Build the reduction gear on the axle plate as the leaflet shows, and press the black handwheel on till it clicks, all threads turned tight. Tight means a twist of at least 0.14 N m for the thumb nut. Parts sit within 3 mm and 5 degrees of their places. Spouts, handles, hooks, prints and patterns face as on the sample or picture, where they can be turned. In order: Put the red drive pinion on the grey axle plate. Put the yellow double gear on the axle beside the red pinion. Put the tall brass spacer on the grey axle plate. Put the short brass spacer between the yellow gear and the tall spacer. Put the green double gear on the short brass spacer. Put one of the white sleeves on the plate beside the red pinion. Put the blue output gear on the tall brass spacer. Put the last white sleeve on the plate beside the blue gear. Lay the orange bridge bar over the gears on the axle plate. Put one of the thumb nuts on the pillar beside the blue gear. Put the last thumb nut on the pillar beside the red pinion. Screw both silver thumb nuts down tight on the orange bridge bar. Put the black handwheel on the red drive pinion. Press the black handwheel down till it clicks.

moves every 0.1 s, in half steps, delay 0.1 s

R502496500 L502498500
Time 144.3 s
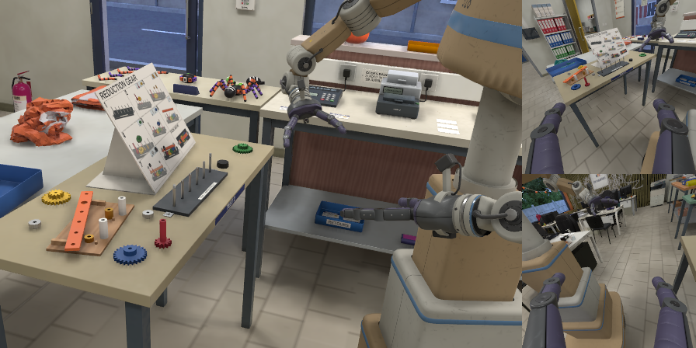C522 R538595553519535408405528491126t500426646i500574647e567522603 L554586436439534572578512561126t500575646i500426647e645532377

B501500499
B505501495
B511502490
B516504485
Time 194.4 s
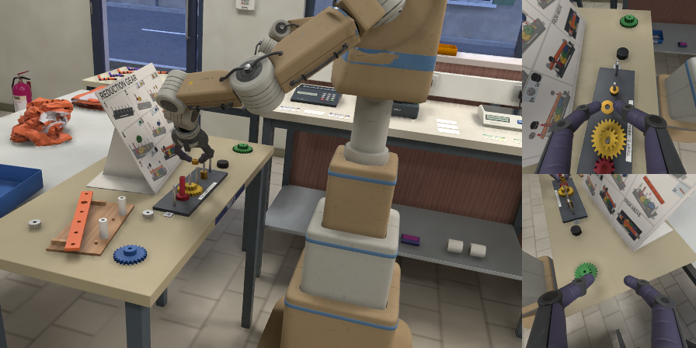C522 R485610668460577451423500564044t500470646i500530647e566540708 L462622567507576564599500489016t500514646i500482647e501551496

hold
L504496497
hold
L506498497
L509502496500500502500
L511506496
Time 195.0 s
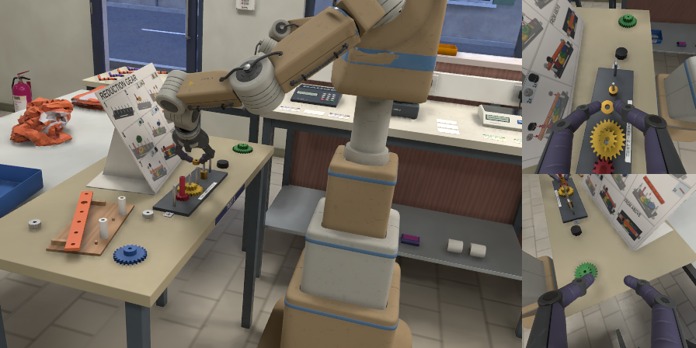C522 R485610668460577451423500564044t500470646i500530647e566540708 L462622567507576564599500489016t500514646i500482647e501551496

L507512497500500502500
L504514497
L502514500
L504510499
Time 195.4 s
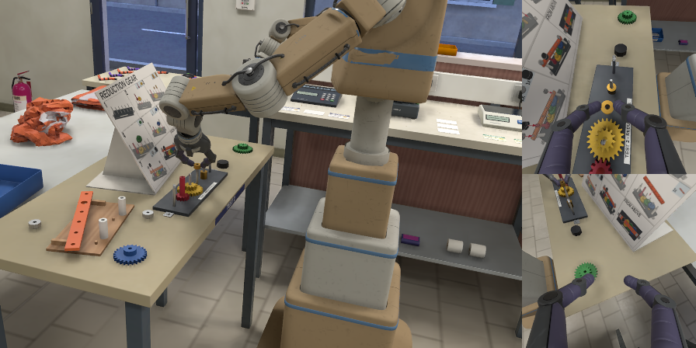C522 R485610668460577451423500564044t500470646i500530647e566540708 L463625567506576564599501489016t500514646i500482647e503553496

hold
hold
hold
L502498498
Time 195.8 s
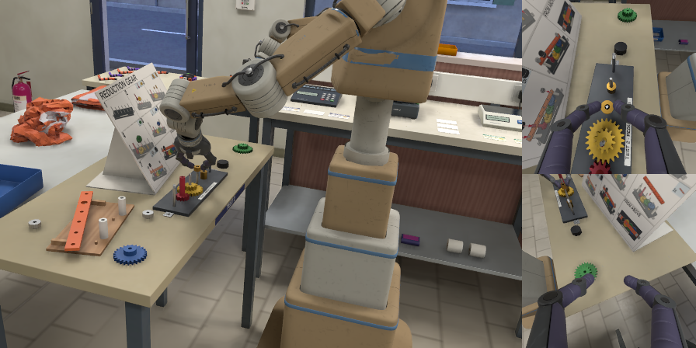C522 R485610668460577451423500564044t500470646i500530647e566540708 L463626567506576564599501489016t500514646i500481647e503553497

L502500498
L502512500
L504524499
L504534497
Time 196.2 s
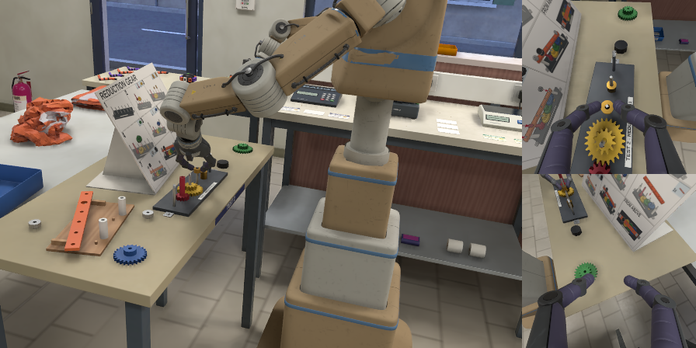C522 R485610668460577451423500564044t500470646i500530647e566540708 L463629567507576564599501489016t500514646i500481647e503553498

L504538497
L502534500
L504524499i500506498
L502510498t500499500i500502500
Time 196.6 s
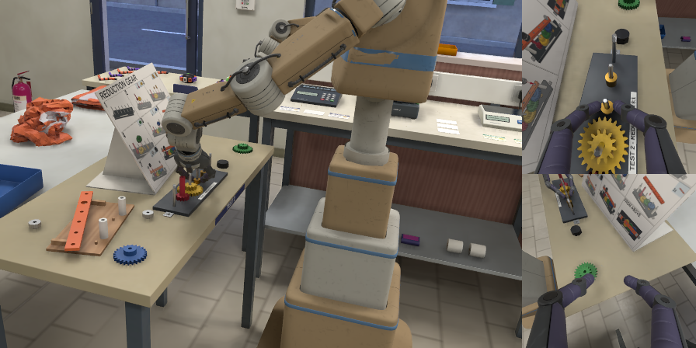C522 R485610668460577451423500564044t500470646i500530647e566540708 L463637567507576564599501489016t500514646i500481647e502554503

Lt500501500i500499500
L504500497t500503500i500497500
Lt500505500i500495500
Lt500509500i500494500
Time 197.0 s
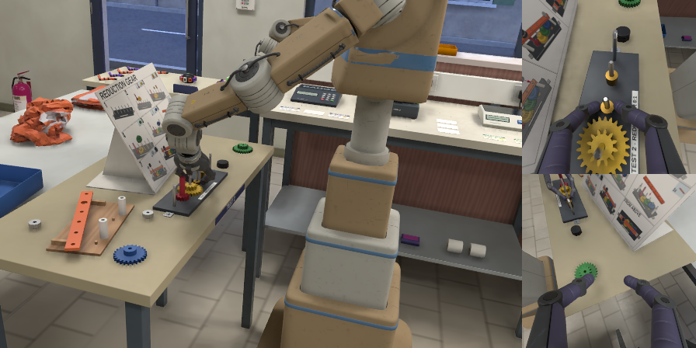C522 R485610668460577451423500564044t500470646i500530647e566540708 L463637567506576564599501489019t500515646i500480647e501554506

Lt500510500
Lt500510501i500495500
Lt500507501
Li500499500
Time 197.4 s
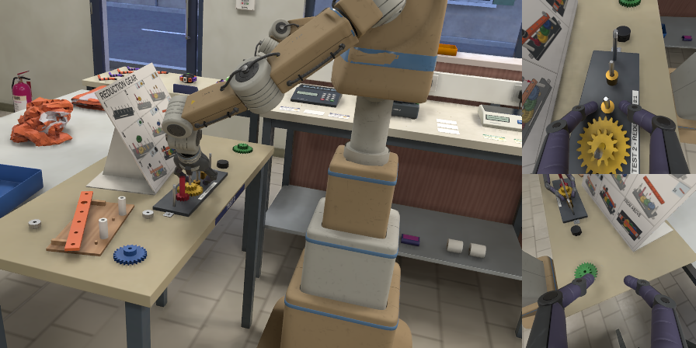C522 R485610668460577451423500564044t500470646i500530647e566540708 L463637567506576564599501489032t500523645i500475647e501554505

Lt500498500i500507499
Lt500494499i500513497
Lt500491498i500515496
R503498495 L504496497t500491498i500511497
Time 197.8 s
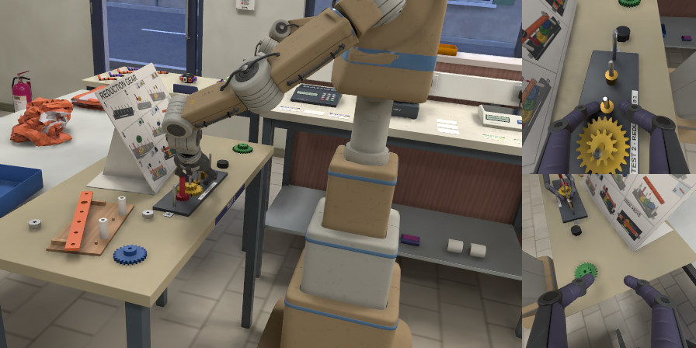C522 R485610668460577451423500564044t500470646i500530647e566540708 L463638567507576564599501489023t500521645i500481645e501554505

R506506487500502500500 L504486497t500504502i500495502
R512516475500506500500 L503474493500496500500i500493502
R520534456500510502500 L497452482500490500500t500507502i500493502
R525552440500514502500 L490434469500486500500t500503500
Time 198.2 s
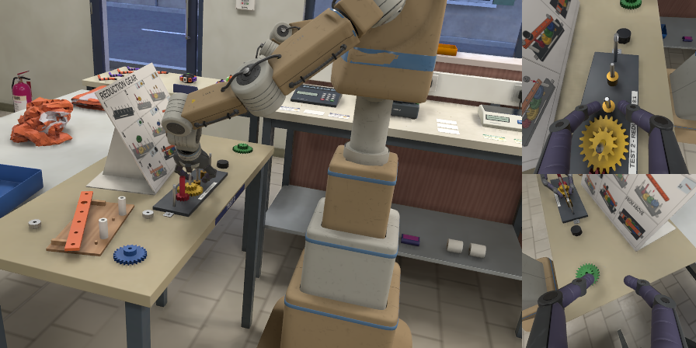C522 R486613665458577452425500566044t500470646i500530647e567541707 L463634566505577564600501491027t500522646i500479647e502554502

R526564434498516500500 L480424461500482500500t500501500i500499500
R523564439498514500500 L472424458500478498500
R520554454500512502500 L470428459500478498500
R513534471500508502500 L473436462500480498500t500499500i500501500e499476462
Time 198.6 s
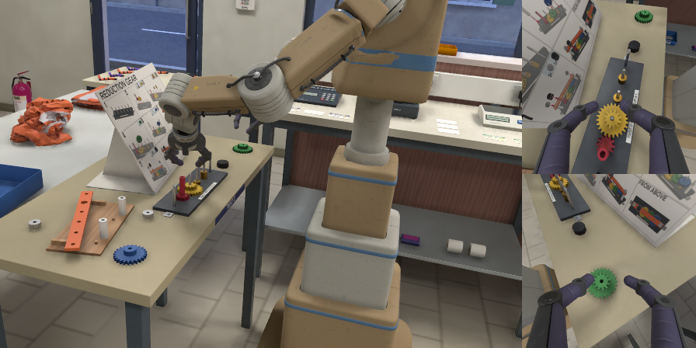C522 R491626652454577456432501573044t500470646i500530647e572551702 L457619558496577563600501505030t500524646i500477647e505553489

R508516486 L482454471502486500500
L490470481502492500500
L497484493500496500500
hold
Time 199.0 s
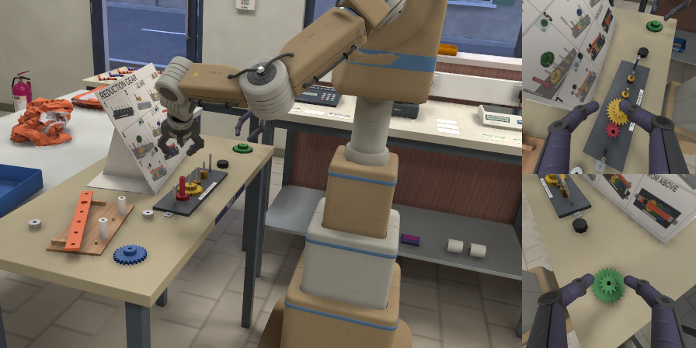C522 R492630649452576457433500575044t500470646i500530647e574555700 L453611552491577563599500514029t500523646i500478647e506550482

L502498500
hold
R502498500
R502506500
R502516500
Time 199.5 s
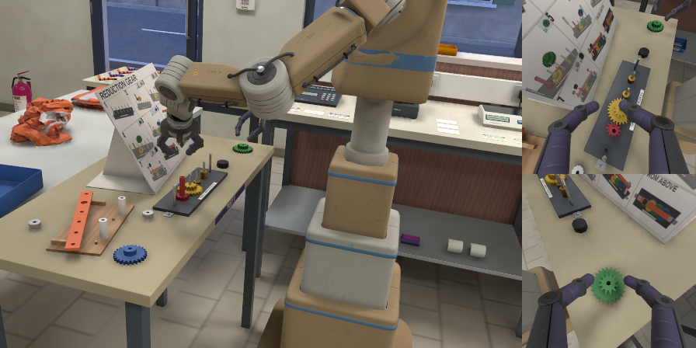C522 R492630649452576457433500575044t500470646i500530647e574555700 L453611552491577563599500514029t500523646i500478647e506549482

R502524500500502500500
R502528500
R502524500
R502518500
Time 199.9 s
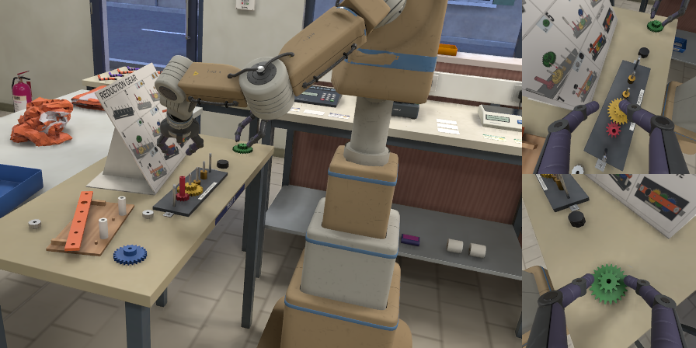C522 R492635650452577457434500575044t500470646i500530647e573557698 L453611552491577563599500514029t500523646i500478647e506549482

hold
hold
R502498500
Rt500506500i500495500
hold
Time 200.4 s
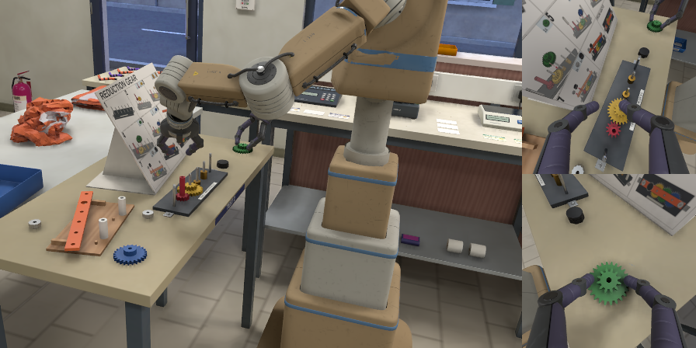C522 R492638649452577457434500575043t500470646i500530647e573558697 L453611552491577563599500514029t500523646i500478647e506549482

Rt500506500i500495500
Ri500499500
Rt500504499i500495499
Rt500506498i500492498
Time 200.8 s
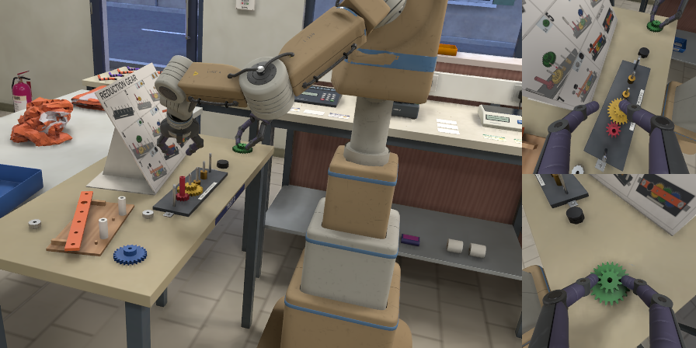C522 R492638649452577457434500575033t500476646i500526647e573558697 L453611552491577563599500514029t500523646i500478647e506549482

Rt500505498i500493498
Rt500504499
hold
Rt500504499
Ri500494499
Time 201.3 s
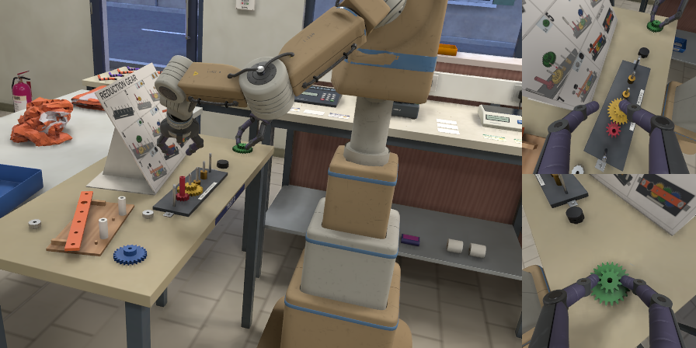C522 R492638649452577457434500575031t500477646i500524646e573558697 L453611552491577563599500514029t500523646i500478647e506549482

R504490499t500505499i500493499
R505476495500498500500
R514456485500492500500i500492498e497480519
R527434469500482500500e499470525
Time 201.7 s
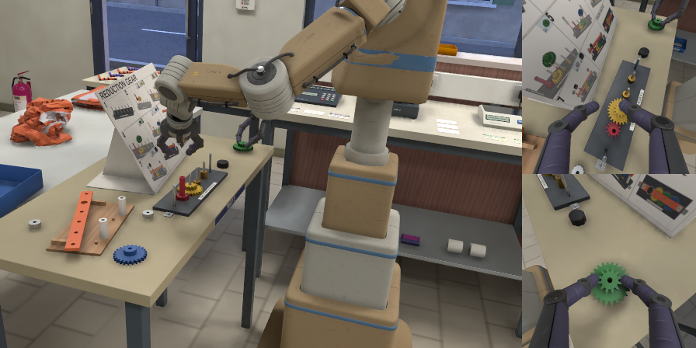C522 R493635649452577457433500574030t500477646i500524647e573558697 L453611552491577563599500514029t500523646i500478647e506549482

R537424457500476500500t500506498i500491497e499470525
R541426450500474500500t500507498i500490497e493474520
R538442454500478500500t500508498i500489497
R528462464500484500500t500509497i500488496
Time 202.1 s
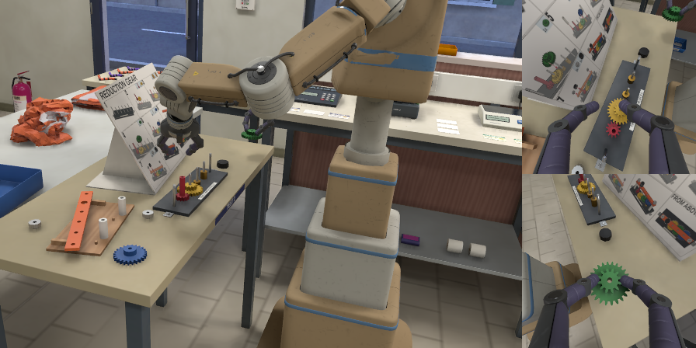C522 R499622641458577451423500564030t500477646i500524646e574552703 L453611552491577563599500514029t500523646i500478647e506549482

R516480479500490500500i500487496
hold
R504496497
hold
hold
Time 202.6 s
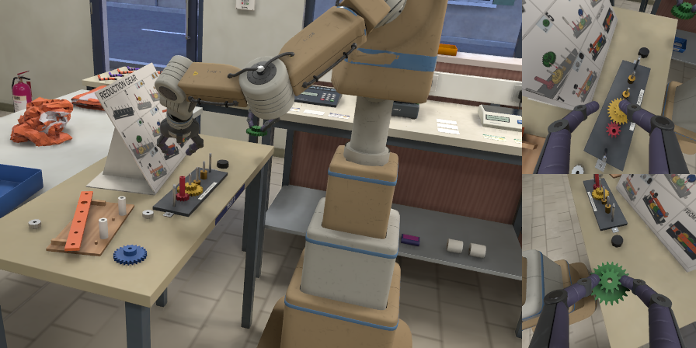C522 R503617635463577448418499558029t500478646i500524646e573550703 L453611552491577563599500514029t500523646i500478647e506549482

B501502500
B504510500
B509521500
B514532500
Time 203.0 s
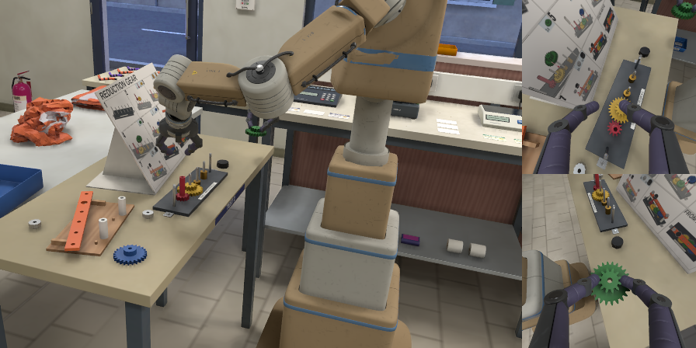C522 R502617634462577448418500558029t500478646i500524646e572550702 L452611551490577563599500514029t500523646i500478647e505549481

B518542500
B522549499
B525556499
B526560500
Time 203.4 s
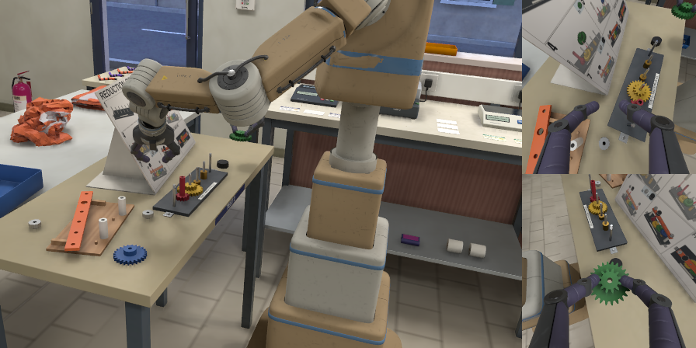C522 R488617617462577448419499558029t500478646i500524646e560550688 L438611534491577563599500514029t500523646i500478647e493549467

B526560500
B526561500
B525558499
B522551500
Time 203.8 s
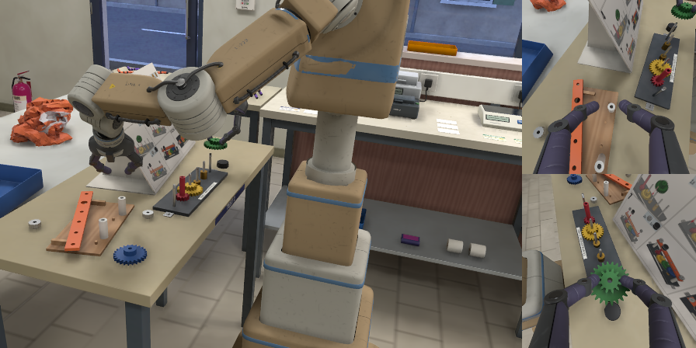C522 R471617596463577448419500558029t500478646i500524646e543550666 L421611513491577563599500514029t500523646i500478647e476549445

B520545500
B515534500
B511525500
B506514500
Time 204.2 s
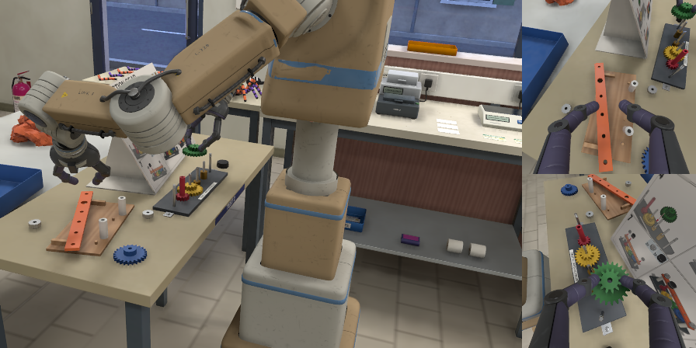C522 R459617581463577448419499558029t500478646i500524646e530550650 L409611498491577563599500514029t500523646i500478647e463549429

hold
hold
hold
hold
